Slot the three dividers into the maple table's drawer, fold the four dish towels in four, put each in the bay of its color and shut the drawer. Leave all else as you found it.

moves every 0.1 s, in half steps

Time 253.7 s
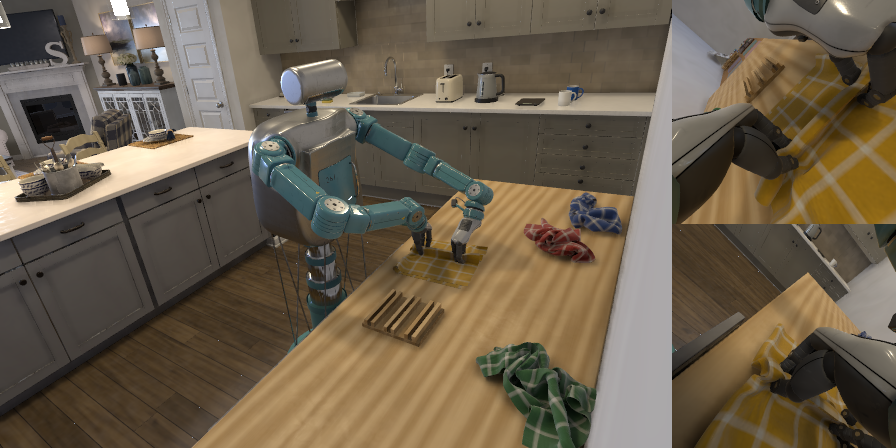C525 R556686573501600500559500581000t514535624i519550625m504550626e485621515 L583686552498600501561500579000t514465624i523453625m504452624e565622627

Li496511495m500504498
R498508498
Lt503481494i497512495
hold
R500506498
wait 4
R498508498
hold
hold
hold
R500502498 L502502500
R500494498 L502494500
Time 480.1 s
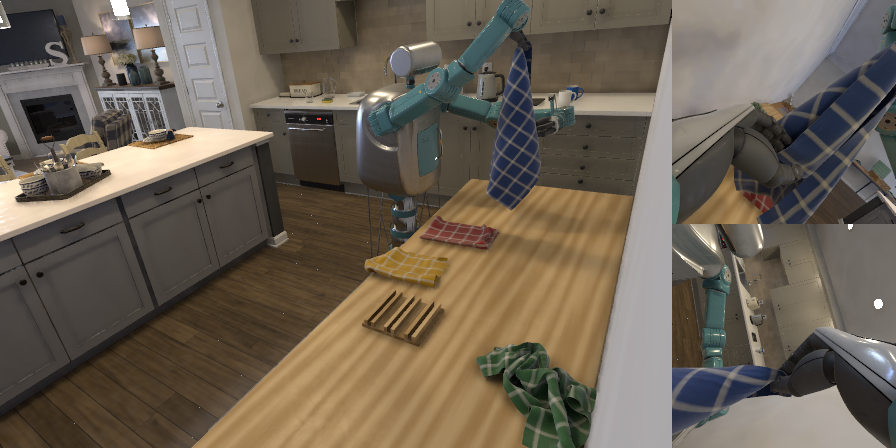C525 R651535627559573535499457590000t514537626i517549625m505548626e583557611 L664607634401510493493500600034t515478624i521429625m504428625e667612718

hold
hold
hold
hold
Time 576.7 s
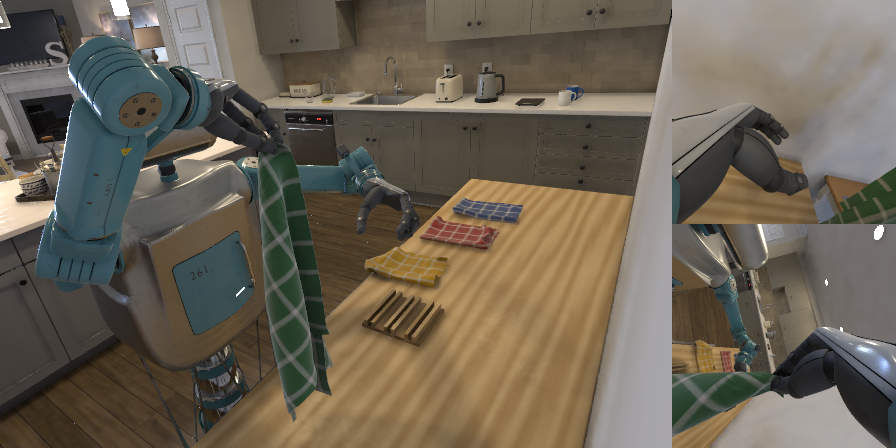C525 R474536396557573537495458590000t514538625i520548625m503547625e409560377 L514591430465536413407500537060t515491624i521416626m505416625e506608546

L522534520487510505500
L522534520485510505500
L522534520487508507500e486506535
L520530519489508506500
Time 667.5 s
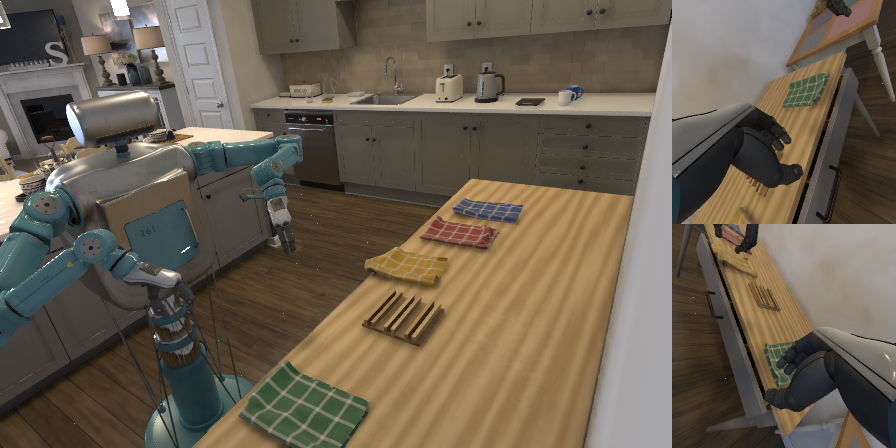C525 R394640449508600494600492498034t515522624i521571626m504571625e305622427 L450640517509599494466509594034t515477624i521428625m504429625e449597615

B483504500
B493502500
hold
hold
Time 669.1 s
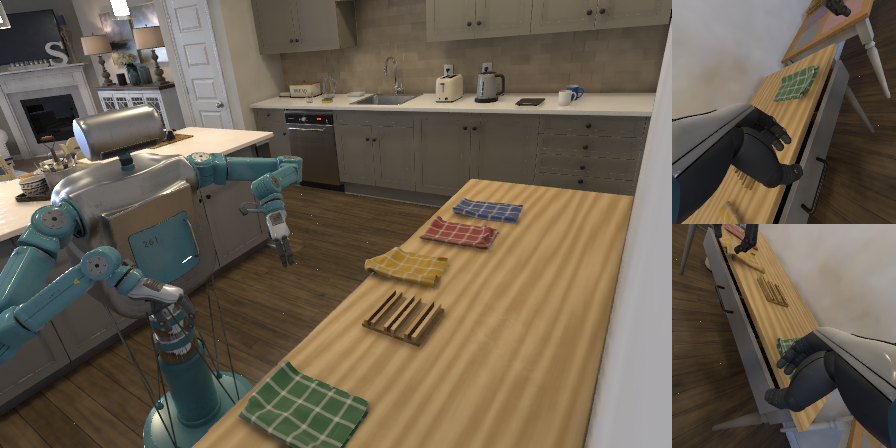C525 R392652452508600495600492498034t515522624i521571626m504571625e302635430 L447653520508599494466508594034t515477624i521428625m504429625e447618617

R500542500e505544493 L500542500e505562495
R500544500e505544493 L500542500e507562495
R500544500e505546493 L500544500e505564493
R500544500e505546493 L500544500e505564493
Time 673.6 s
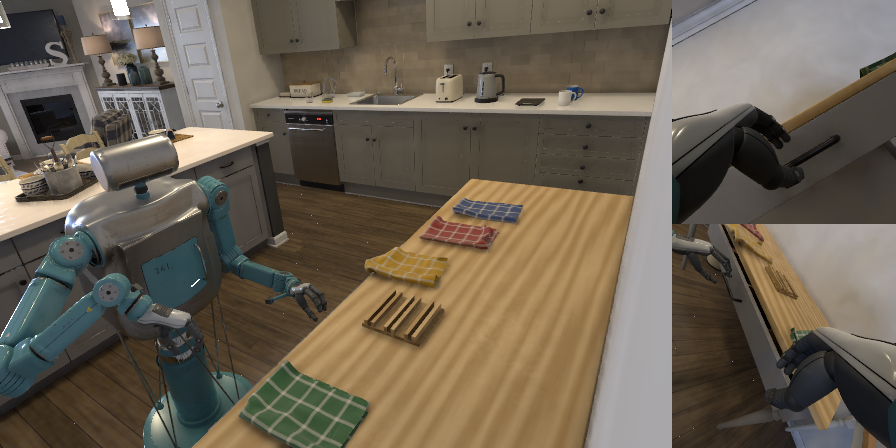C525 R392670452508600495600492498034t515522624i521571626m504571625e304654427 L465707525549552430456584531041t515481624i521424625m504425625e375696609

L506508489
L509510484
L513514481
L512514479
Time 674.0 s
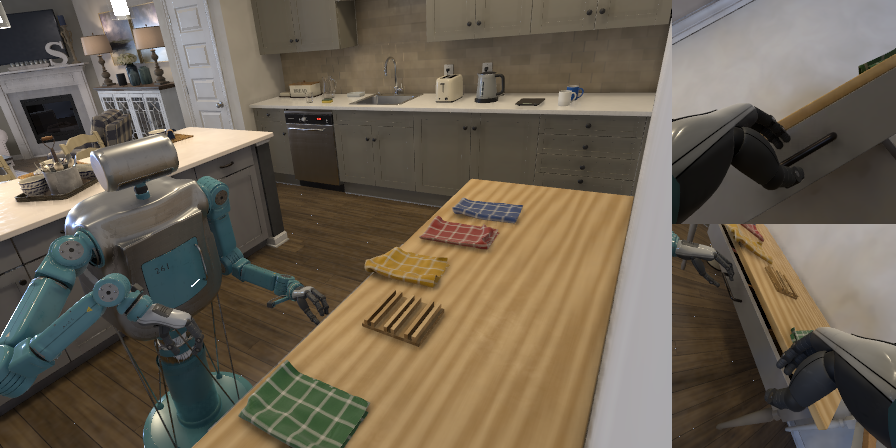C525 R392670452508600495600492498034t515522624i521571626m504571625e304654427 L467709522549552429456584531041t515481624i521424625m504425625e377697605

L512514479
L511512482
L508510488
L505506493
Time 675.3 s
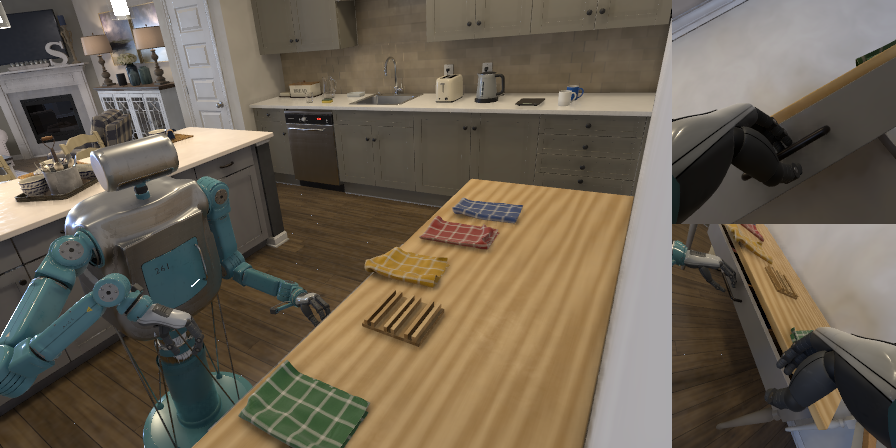C525 R392670452508600495600492498034t515522624i521571626m504571625e304654427 L469712518549552430456584531027t515475624i521433625m504433625e378697600

Lt500497500i500505500m500505500
Lt500497500i500505500m500505500
Lt500497500i500505500m500505500
Lt500497500i500505500m500505500
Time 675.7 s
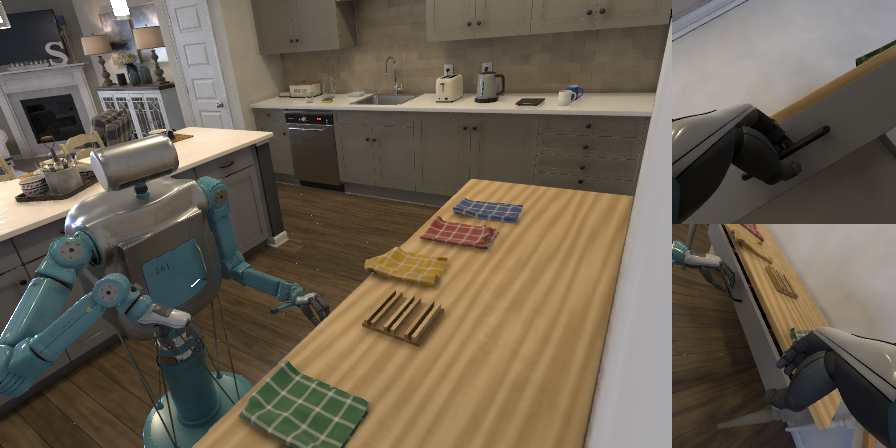C525 R392670452508600495600492498034t515522624i521571626m504571625e304654427 L469712518549552430456584531017t515472624i521439625m504439625e378697600

Lt500496500i500505500m500505500
Lt500496500i500505500m500505500
Lt500496500i500502500m500505500
Lt500496500i500500499m500505500
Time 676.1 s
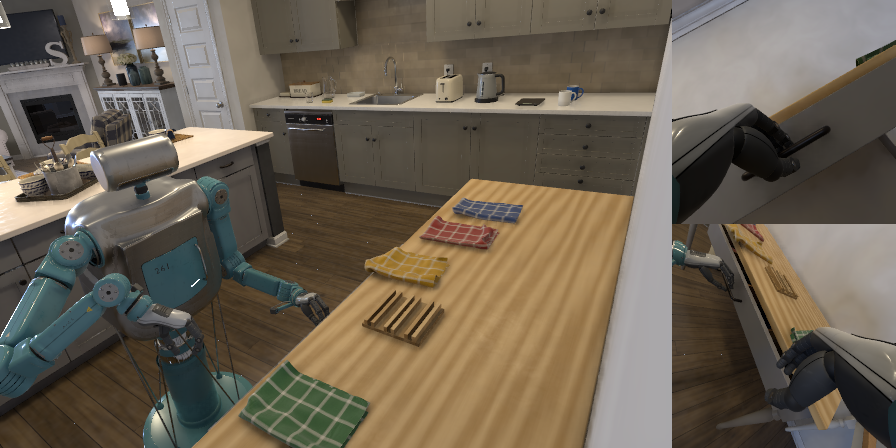C525 R392670452508600495600492498034t515522624i521571626m504571625e304654427 L469711518549552430456584531008t516467624i521442626m504446625e379697600

Lt499496500i500500499m500505500
Lt499496501
Lt500496500m500501499
Lt500495500i499500500m500500499
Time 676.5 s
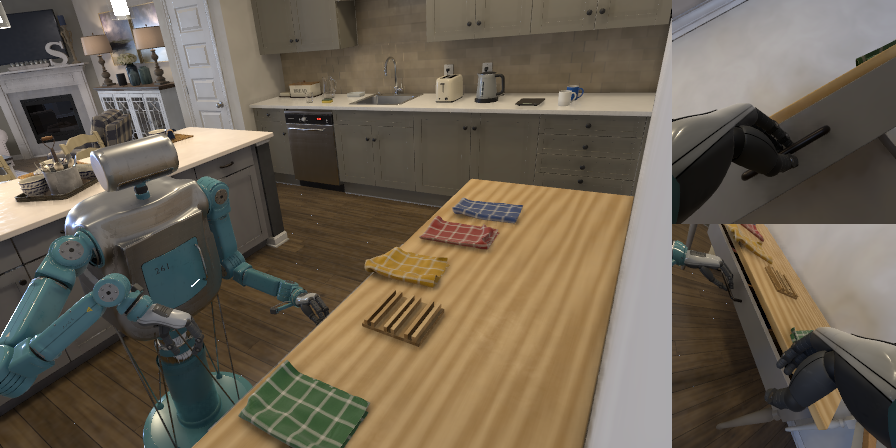C525 R392670452508600495600492498034t515522624i521571626m504571625e304654427 L469712518549552430456584531003t515463625i521441625m504448625e379697600

Lt500494500
Lt500499500
Lt501491496i500507498m500504498
L500498500t502482491i500513495m501507496
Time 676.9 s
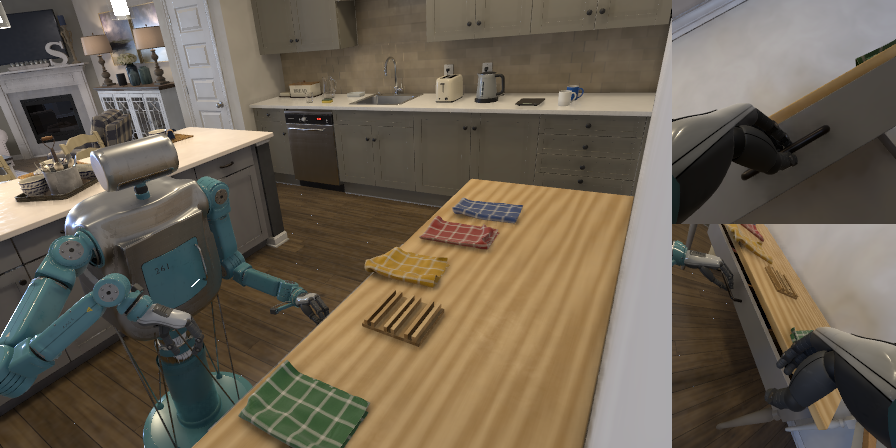C525 R392670452508600495600492498034t515522624i521571626m504571625e304654427 L469712518549552430455584531000t515460624i521442625m504449625e378697600

Lt503475488i499517493m501509495
hold
Lt502479491i499514494m500506497
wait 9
L494494503t503479490
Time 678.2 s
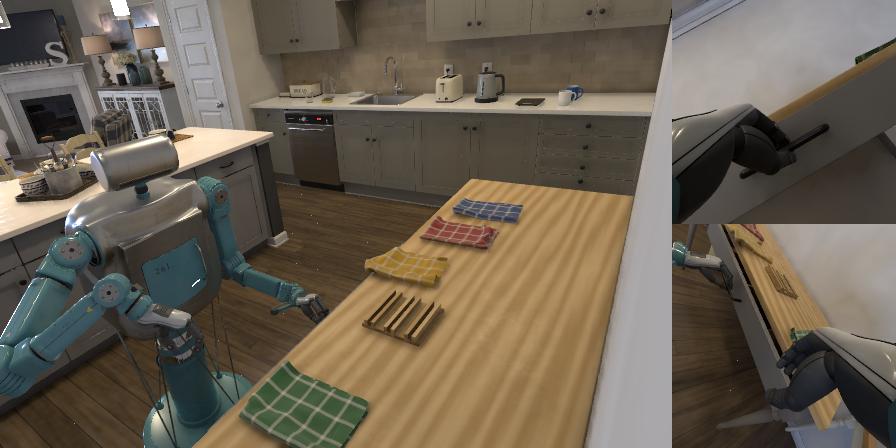C525 R392670452508600495600492498034t515522624i521571626m504571625e304654427 L469712518549552430455584531000t515458623i520445624m505451623e379697600

L489494506
L480494514
L470494522
L461492528
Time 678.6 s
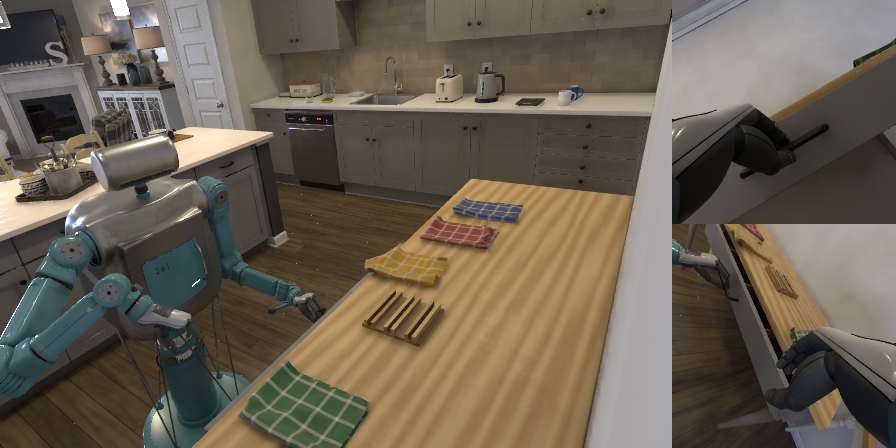C525 R392670452508600495600492498034t515522624i521571626m504571625e304654427 L466712520548552430455584531000t516457623i520444624m505451624e375697602

L457492531
L457494531
L457494531
L455492531
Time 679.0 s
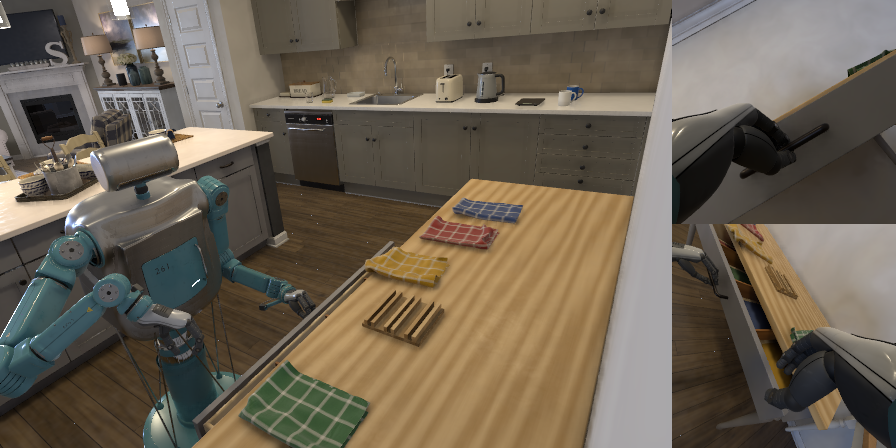C525 R392670452508600495600492498034t515522624i521571626m504571625e304654427 L457712526549552430455584531000t516457623i520444624m505451623e366695606

L455492531
L455492531
L457492531
L457494531
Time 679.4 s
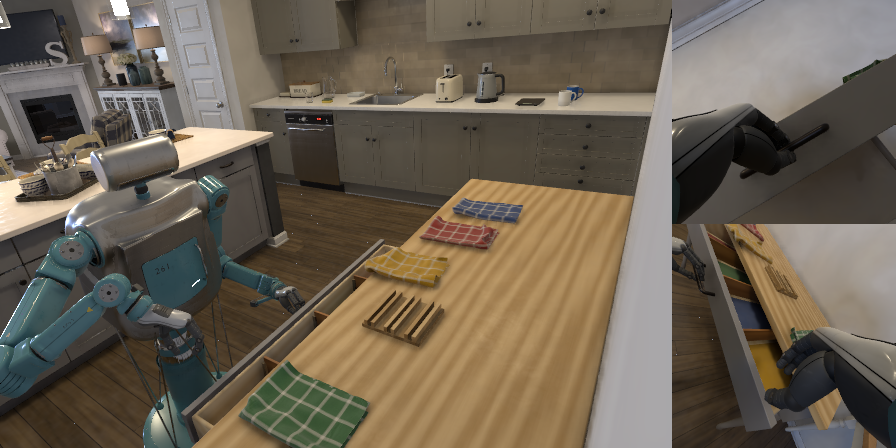C525 R392670452508600495600492498034t515522624i521571626m504571625e304654427 L449712532549552430455584531000t516457623i520445624m505452623e357692610

L457494531
L455492531
L455492531
L457492531
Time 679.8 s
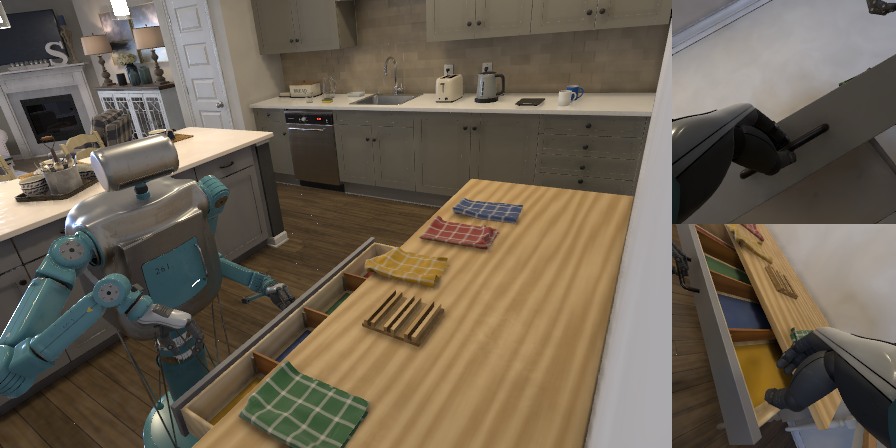C525 R392670452508600495600492498034t515522624i521571626m504571625e304654427 L440712538549552430455584531000t516457623i520445624m505452623e348687612

L457494531
L457494533
L455492533
L455492531
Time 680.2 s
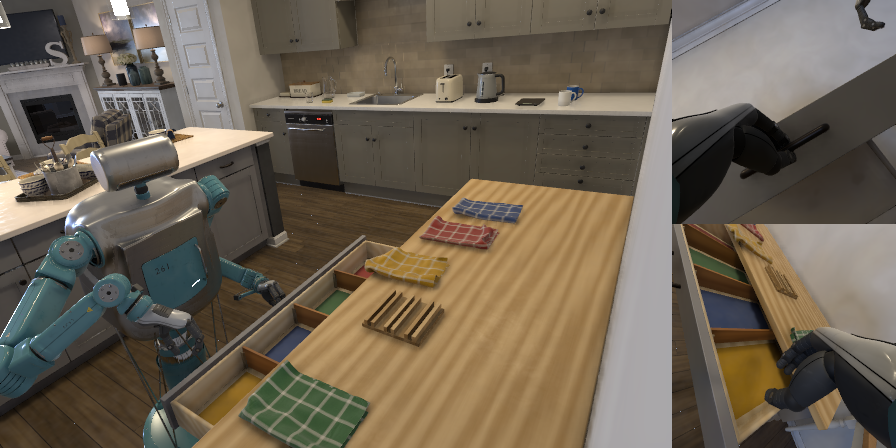C525 R392670452508600495600492498034t515522624i521571626m504571625e304654427 L431712544549552430455584531000t516458623i520445624m505452623e339682614

L457492531
L457494531
L457494533
L457492533
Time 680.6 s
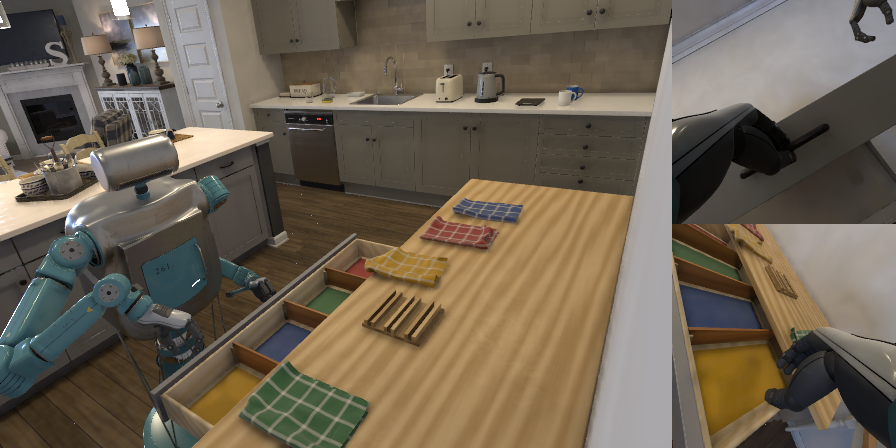C525 R392670452508600495600492498034t515522624i521571626m504571625e304654427 L423712550549552430455584531000t516458623i520445624m505452623e332676615

L459492530
L466492525
L475494519
L486494513
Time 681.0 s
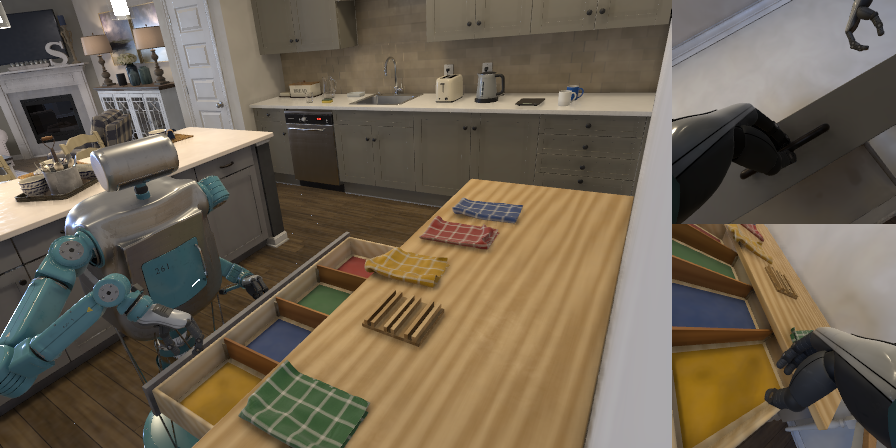C525 R392670452508600495600492498034t515522624i521571626m504571625e304654427 L416712555549552430455584531000t516458623i520445624m505452623e327671616

L493492507
hold
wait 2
L495494505
L491494508e497490515
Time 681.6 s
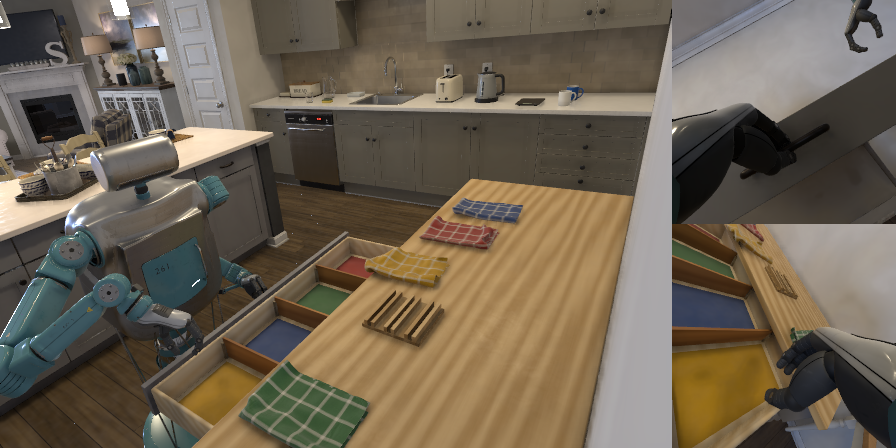C525 R392670452508600495600492498034t515522624i521571626m504571625e304654427 L415712556549552430455584531000t516458623i520445624m505452623e327670616

L488492510e498486521
L488492510e497486519
L488494510e497488517
L488494510e497488517
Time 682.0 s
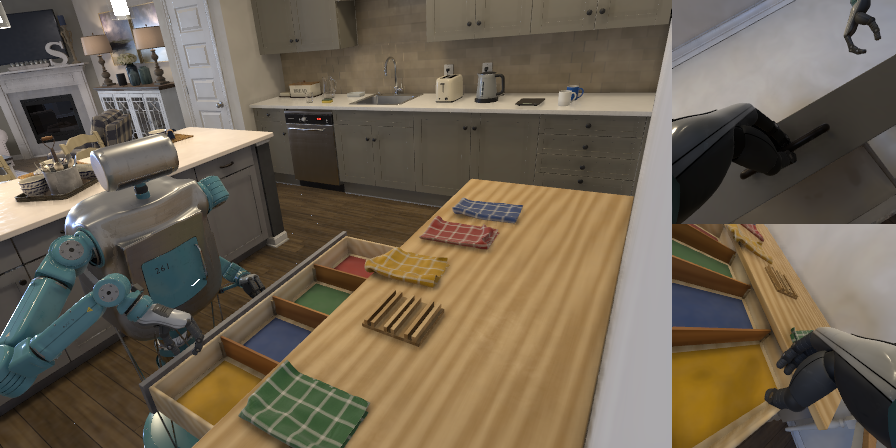C525 R392670452508600495600492498034t515522624i521571626m504571625e304654427 L413712557549552430455584531000t516458623i520445624m505452623e327668619

L488492510e497486517
L488492510e499488516
L490494510e499488516
L490494510e499488516
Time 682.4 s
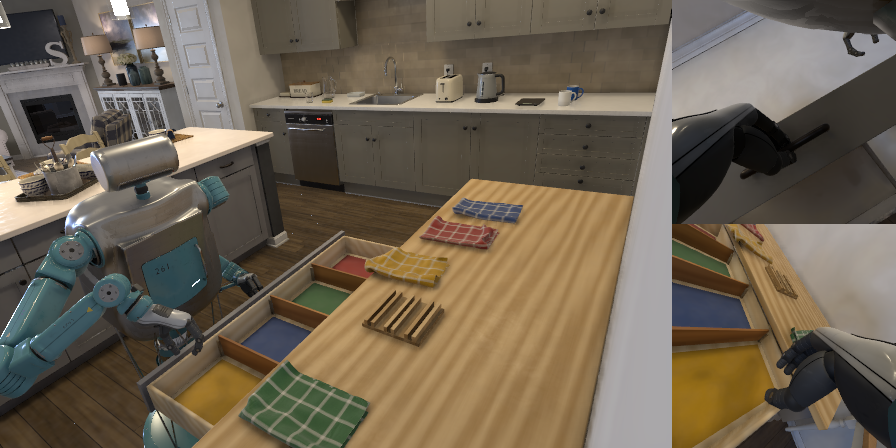C525 R392670452508600495600492498034t515522624i521571626m504571625e304654427 L411712559549552430455584531000t516458623i520445624m505452623e327666622

L488492510e499486516
L488492510e499486518
L488494510e499488515
L488494510e501488518
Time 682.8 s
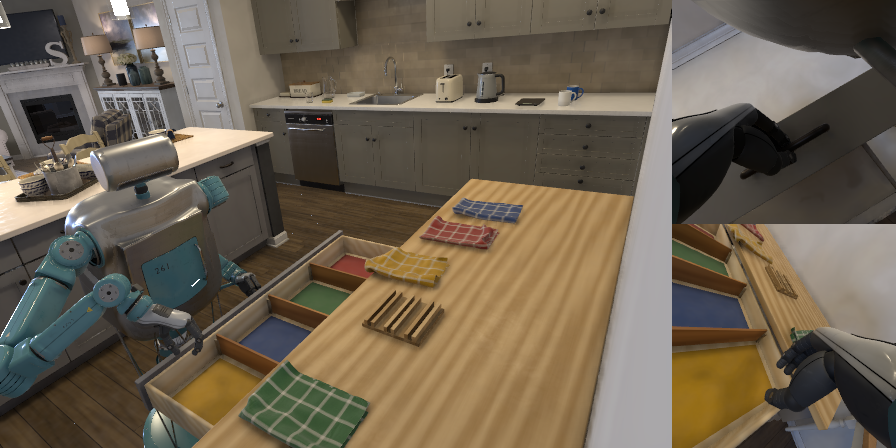C525 R392670452508600495600492498034t515522624i521571626m504571625e304654427 L409712560549552430455584531000t516458623i520445624m505452623e327664625

L488492510
L488492510
L490494510e501488516
L490494510e504488520
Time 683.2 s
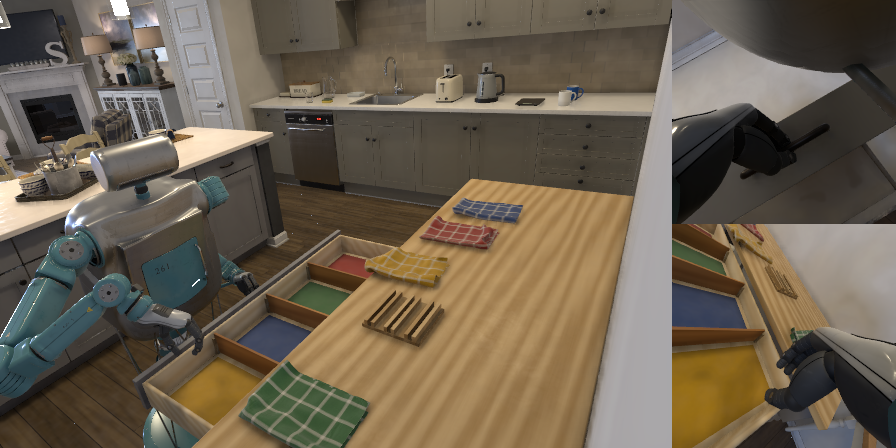C525 R392670452508600495600492498034t515522624i521571626m504571625e304654427 L407712561549552430455584531000t516458623i520445624m505452623e327663628

L488492510e502484522
L488492510
L500500500e497502494
hold
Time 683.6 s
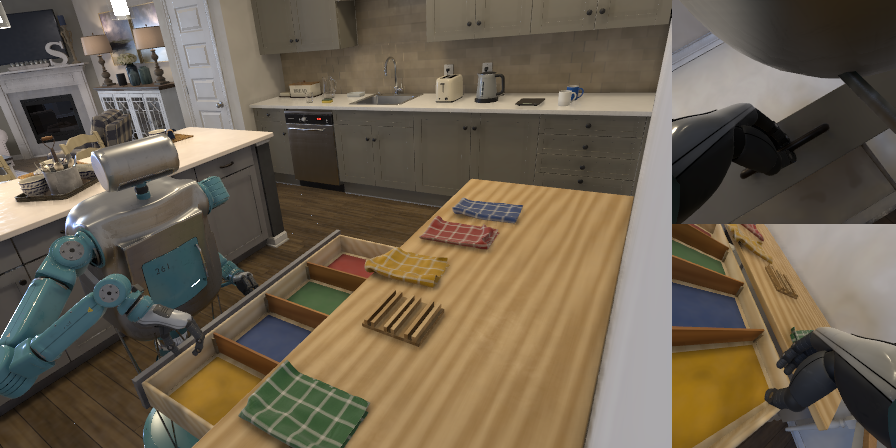C525 R392670452508600495600492498034t515522624i521571626m504571625e304654427 L406713562549552430455584531000t516457623i520445624m505452623e328662629

hold
hold
Lt502480491
hold
L500500500
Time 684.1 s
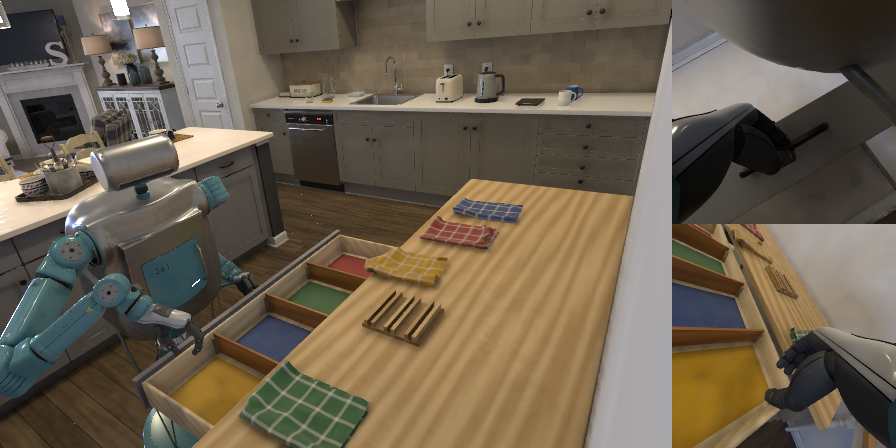C525 R392670452508600495600492498034t515522624i521571626m504571625e304654427 L407713562549552430455584531000t516456623i520445624m505452623e327663628

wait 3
Lt501483492i500511495m500504498
Lt500492497i500505498m500502499
Lt500501500i499500500m500499500
Lt500501500i499499500
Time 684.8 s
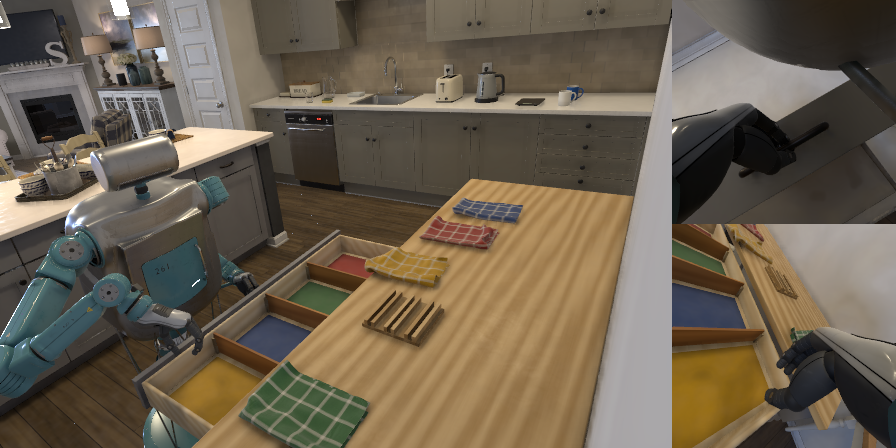C525 R392670452508600495600492498034t515522624i521571626m504571625e304654427 L407713561549552429456584531000t516457623i520444624m504452623e328663628

Lt500501500i500498500m500498500
Lt500501500i500498500m500497500
Lt500503500i500496500m500496500
Lt500513501i500489501m500487502
Lt499520501i501484501m500483502
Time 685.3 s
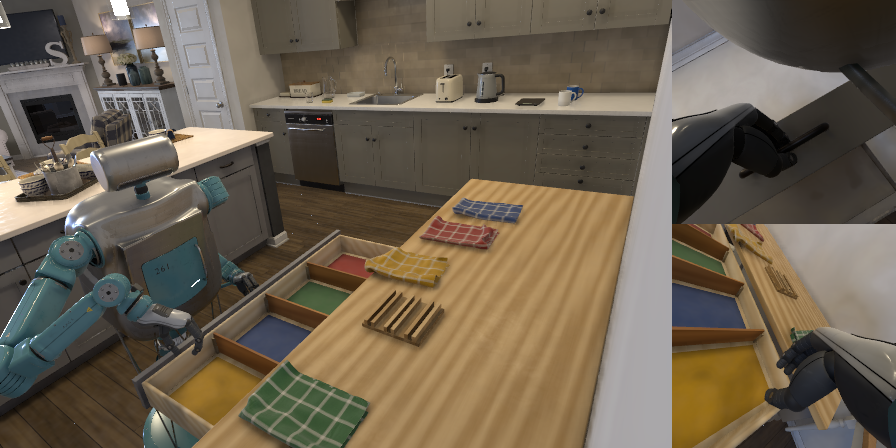C525 R392670452508600495600492498034t515522624i521571626m504571625e304654427 L407713562549552429456584531000t516460623i520441624m504448623e327663628

Lt499516501
Li501494500m500489500
Li501500500m500493500
Li500501500
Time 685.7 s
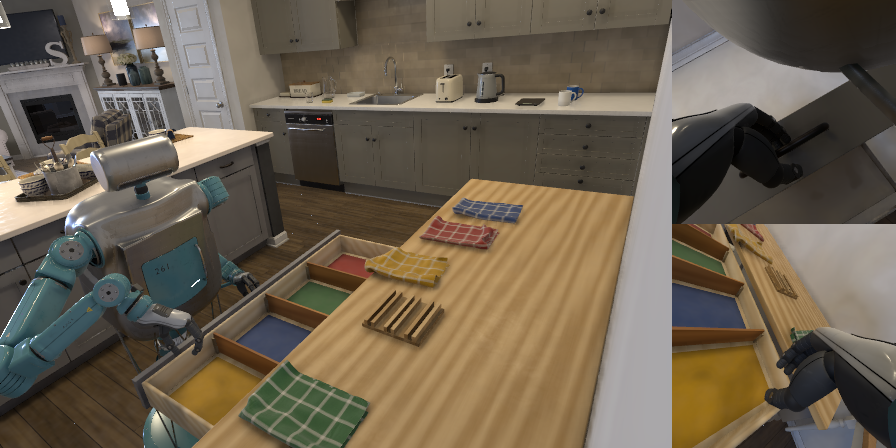C525 R392670452508600495600492498034t515522624i521571626m504571625e304654427 L407713562549552430456584531034t515478624i521427625m504430625e328663628

Lt500501500
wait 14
L498500502
hold
hold
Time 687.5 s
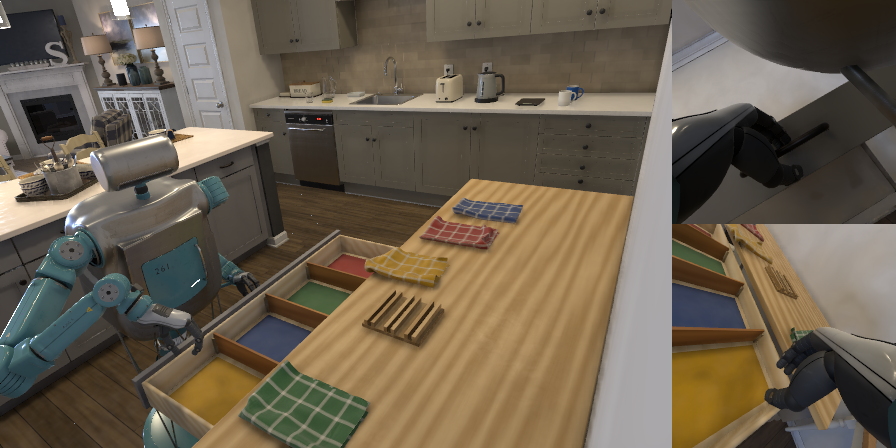C525 R392670452508600495600492498034t515522624i521571626m504571625e304654427 L406713562549552430456584531036t515478624i521428625m504428625e327663629

hold
Rt500497500i500503499m500504500 L497496505
R502500500t500491500i500509499m500509500 L494492509e501488514
R504498499500502500500t500486500i500514500m500514500 L491486516e503478528
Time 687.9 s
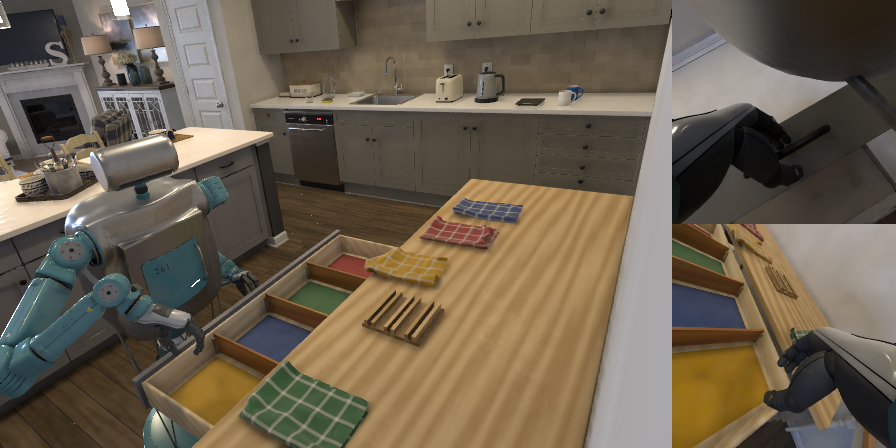C525 R392670452508600495600492498045t515517624i521577625m504577625e304654427 L405712563549552430456584531036t515478624i521428625m504428625e327661630

R506498499t500485500i500515500m500514500 L490484522e502472532
R507498497500504500500 L494482532e509472537
R509498496 L501482538e516472544
R513496495500504500500 L512482542e521472547
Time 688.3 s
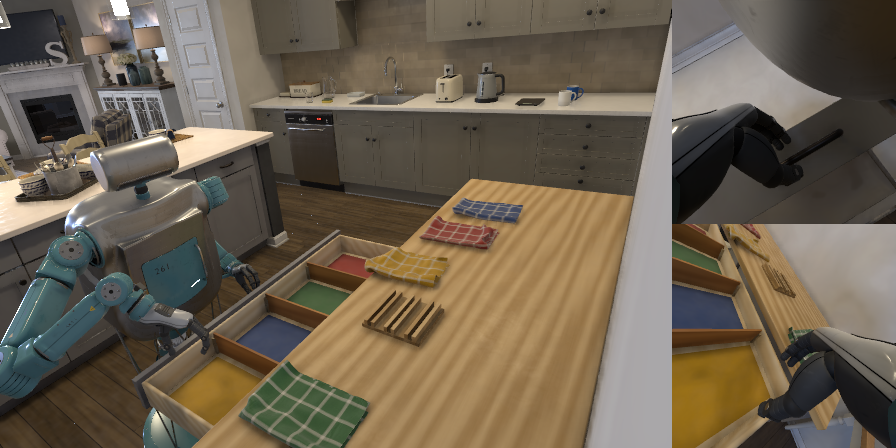C525 R393670451508600495600492496069t515505624i521589625m504589625e306655427 L405708569548552430455584531036t515478624i521428625m504428625e329655638

R513496495500506502500 L521482547
R515496495500506502500 L528482552
R515496495502506500500 L535480554
R517496495502506500500 L536476550501496496500
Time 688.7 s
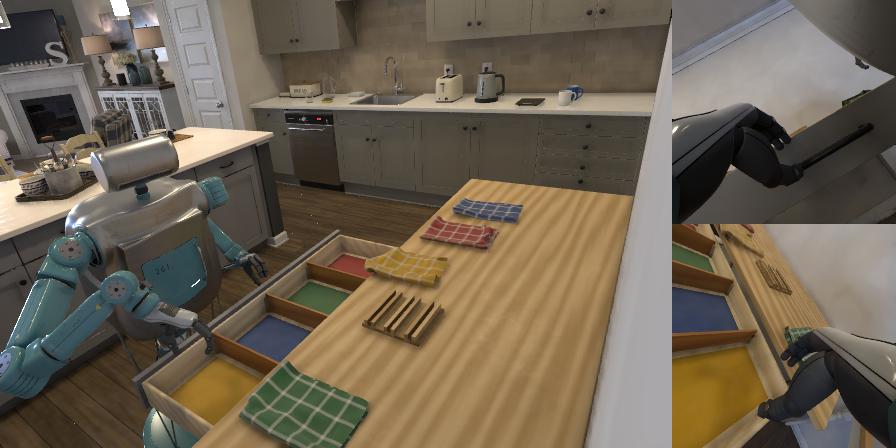C525 R397669450507600496599493491070t515504624i521589625m504589625e311656427 L411704581549552430456584531036t515478624i521428625m504428625e334651645

R519494494500506500500 L537468544501494494500
R521494494500508500500 L535460536502492489500
R523496494500508502500 L534452528501488485500
R525496491500510502500 L537444513501486484500
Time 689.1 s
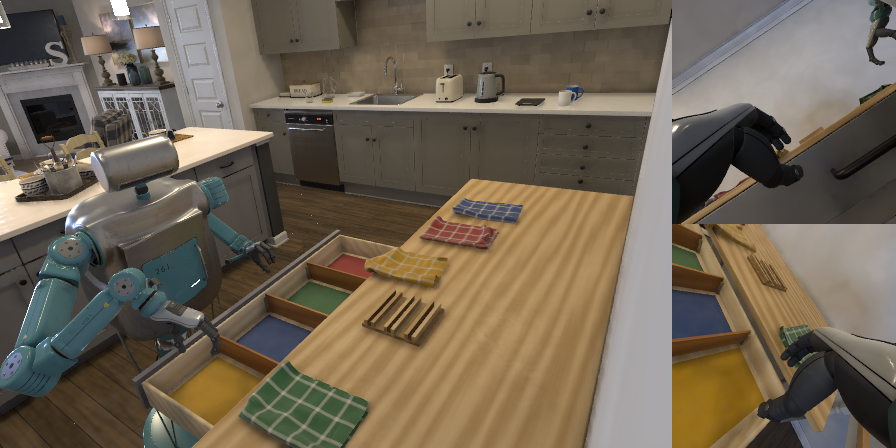C525 R402668449505600496599494486070t515504624i521589625m504589625e317656427 L419694588557548434461587529036t515478624i521428625m504428625e334648647

R528496488502510500500 L541442500503484483500
R531498490502512500500 L548448487503486485500
R533498490500512502500 L556456475504488489500
R537500489500512502500 L566466463503490495500
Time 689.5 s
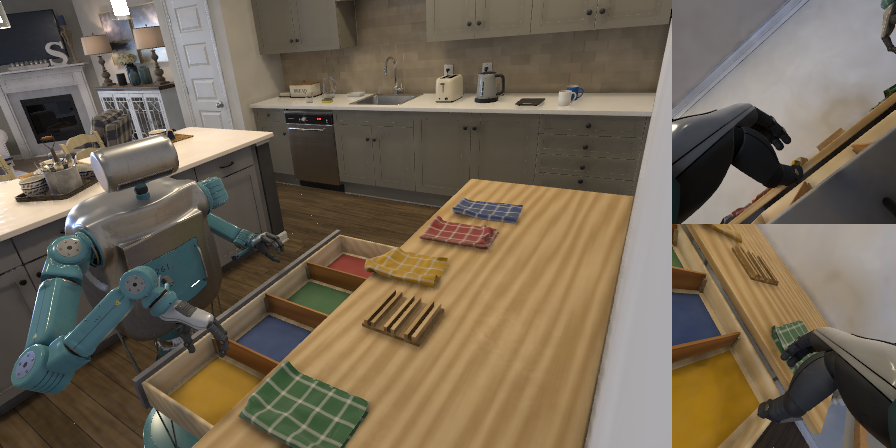C525 R408667446504600496597495477070t515504624i521589625m504589625e324656428 L431684585567544441466590528036t515478624i521428625m504428625e333651644

R539502489502514500500 L572474452504492501500
R539504489502514500500 L577480443505492503500
R539502489500514502500 L578484438505494505500
R538502487500516502500 L579484436505494507500
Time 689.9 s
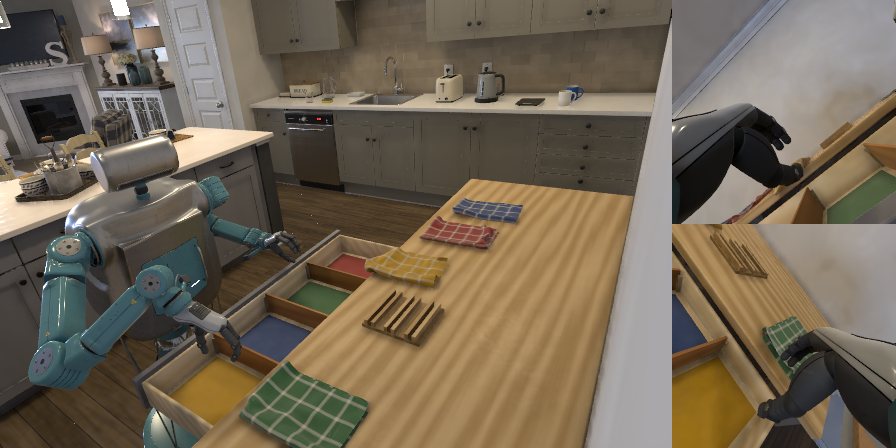C525 R416668444503600497594497467070t515504624i521589625m504589625e332656430 L447679573569548446462588530036t515478624i521428625m504428625e343665643

R540502486502516500500 L579484436505494507500
R539504489502514500500 L576482439507496507500
R537506489502512502500 L572482441508498509500
R533504490500512502500 L563478447510498512500
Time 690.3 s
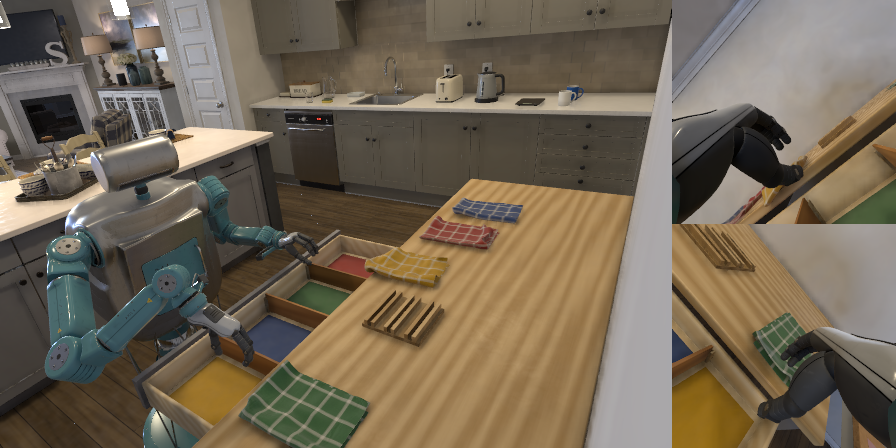C525 R424668441502600499591498458070t515504624i521589625m504589625e340655433 L461676562568553449457585532036t515478624i521428625m504428625e364679640

R531506490500512500500 L554474453515500515500
R527506491500510500500 L543468459520504519500
R525508493500508500500 L534462465522508520500
R523508494500508500500 L529460468523508522500
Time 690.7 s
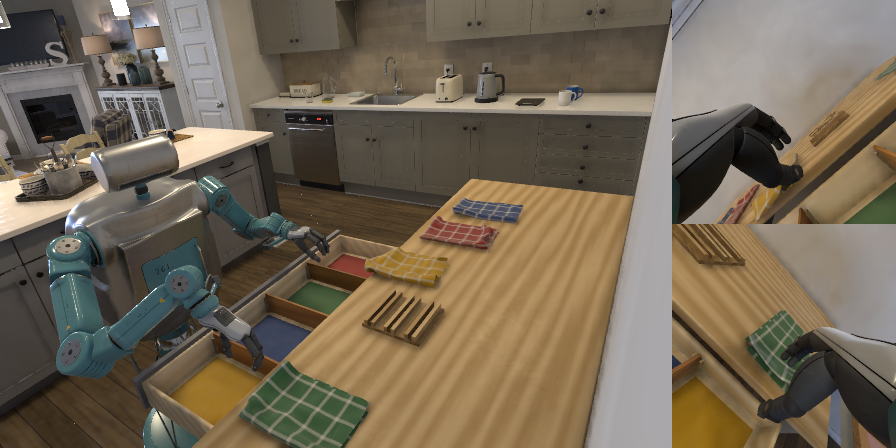C525 R430670439501600499587499451070t515504624i521589625m504589625e345655435 L471669552557570457447571546036t515478624i521428625m504428625e391679642

R523508494502508500500 L527460470525508522500e645434513
R523508492502508500500 L525460471525508522500
R521508492500508500500 L525462471525508524500
R521508494500508500500 L525464473525508524500
